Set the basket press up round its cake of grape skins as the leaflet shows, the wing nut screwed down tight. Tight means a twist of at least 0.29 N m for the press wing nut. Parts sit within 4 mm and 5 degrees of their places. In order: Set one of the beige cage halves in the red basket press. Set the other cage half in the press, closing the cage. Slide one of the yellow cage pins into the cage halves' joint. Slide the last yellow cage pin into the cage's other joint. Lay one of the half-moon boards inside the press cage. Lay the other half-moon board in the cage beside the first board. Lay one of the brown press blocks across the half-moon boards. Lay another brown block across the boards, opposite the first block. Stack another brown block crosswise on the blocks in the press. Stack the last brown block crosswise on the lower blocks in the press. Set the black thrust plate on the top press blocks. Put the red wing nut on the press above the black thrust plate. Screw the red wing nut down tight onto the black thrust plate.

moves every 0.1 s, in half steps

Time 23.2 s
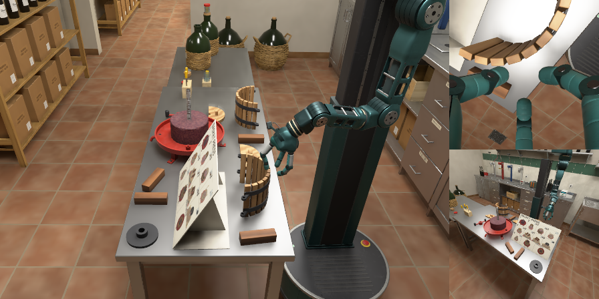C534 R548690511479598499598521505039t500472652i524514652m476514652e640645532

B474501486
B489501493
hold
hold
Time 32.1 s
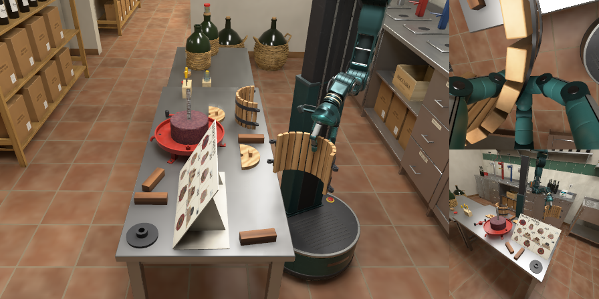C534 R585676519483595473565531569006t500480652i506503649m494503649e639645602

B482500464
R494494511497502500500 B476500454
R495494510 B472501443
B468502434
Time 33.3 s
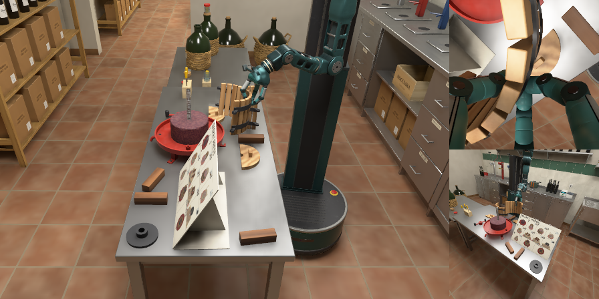C534 R531675607471595487593531520006t500480652i506503649m494503649e622645642

B468503436
B471502444
B476502455
B481501464
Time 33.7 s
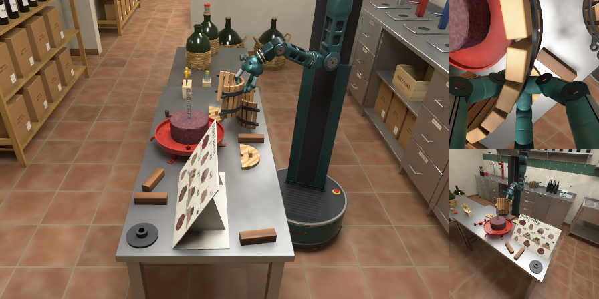C534 R526675634469595492595531504006t500480652i506503649m494503649e622645655

R502498496 B486501475
R502498493 B492501486
hold
hold
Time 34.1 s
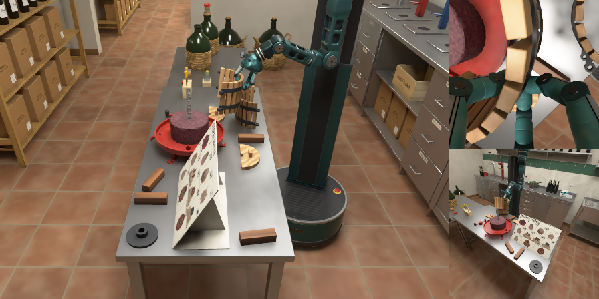C534 R526675640469595493595531501006t500480652i506503649m494503649e622645659

hold
hold
hold
R479504482495500504500 B500500500
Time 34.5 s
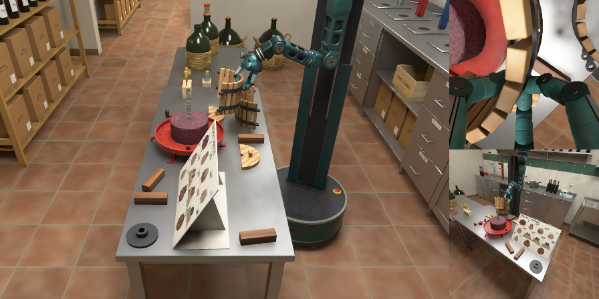C534 R525676639469595493595531501006t500480652i506503649m495503649e622645659

R452514457491498505500
R432520438493496504500
R425524430497496503500
R422524430503496497500
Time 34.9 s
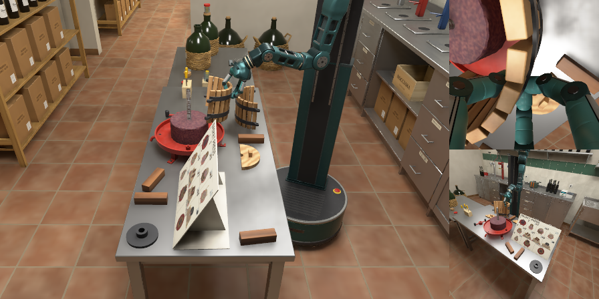C534 R510681626468594489595532502006t500480652i506503649m495503649e610644655

R425522436511498491500
R438516448516504488500
R457508460516510488500
R480500477510508494500
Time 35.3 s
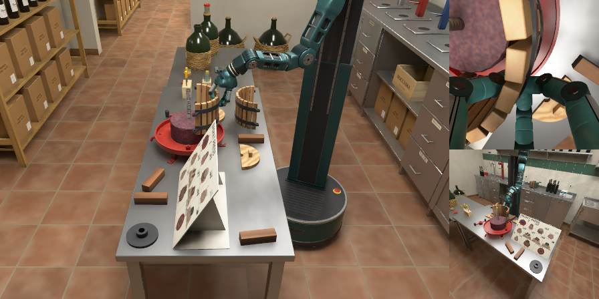C534 R499685617477597499597523502006t500480652i506503649m495503649e590638645

hold
Ri477487481
R503494503
hold
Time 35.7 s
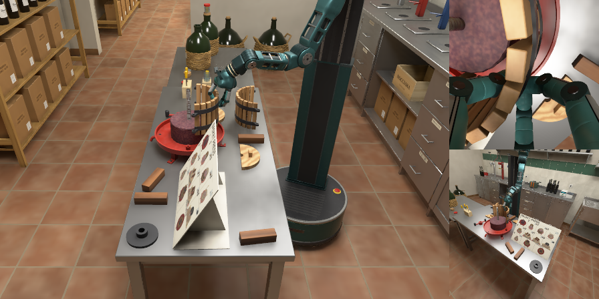C534 R499685616478597501597522501006t500480652i506503649m495503649e588637643

hold
R489520496
R482542495
R480550496500502500500
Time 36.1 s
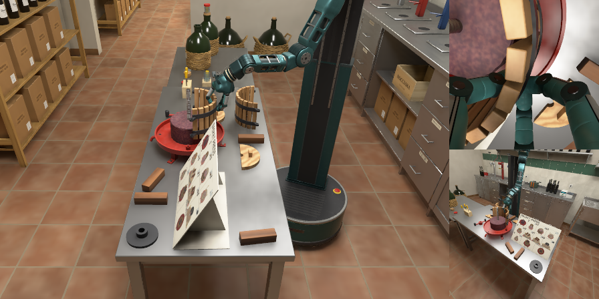C534 R496690615478598501598522501006t500480652i506503649m495503649e587637643

R480544496
R482532497
R486522499498500501500
R492514499
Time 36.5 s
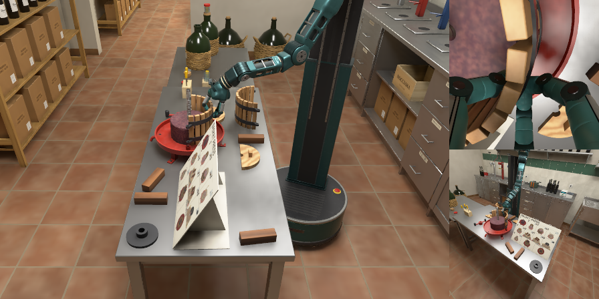C534 R492698615479598501598521500006t500480652i506503649m495503649e581634641

R496508501
R498502501
hold
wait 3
R503498500
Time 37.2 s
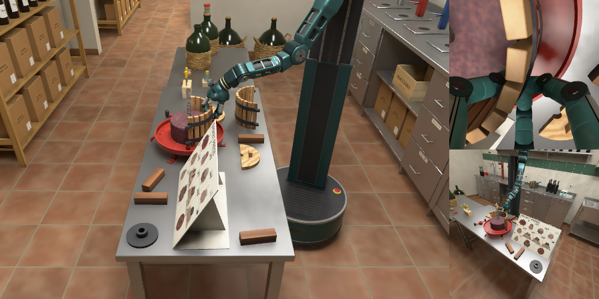C534 R492700615479598500598521500006t500480652i506503649m495503649e580633641

hold
hold
hold
R502500499500500500500t500519490i482490486m518490486
Rt500507497i494496496m506496496
